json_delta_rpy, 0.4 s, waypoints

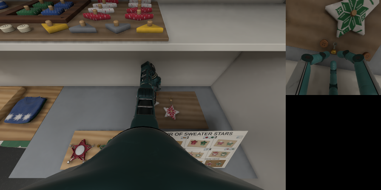R 620 -91 50, 0 0 -100, 29 96 0, 24, tips 0 -20 152, 18 10 153, -18 10 153. Base. Camera 102 0 723, 56 0 -83, 1 -100 0

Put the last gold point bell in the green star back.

{"arm": {"position": {"x": -0.9, "y": 0.0, "z": -2.9}, "grip": 0.15, "thumb": {"thumb_x": 0.0, "thumb_y": 1.0, "thumb_z": 0.0}, "index": {"index_x": -2.0, "index_y": -1.5, "index_z": -0.5}, "middle": {"middle_x": 2.0, "middle_y": -1.5, "middle_z": -0.5}}, "base": {"forward": -0.1, "left": 0.0, "turn_left": 0.0}}
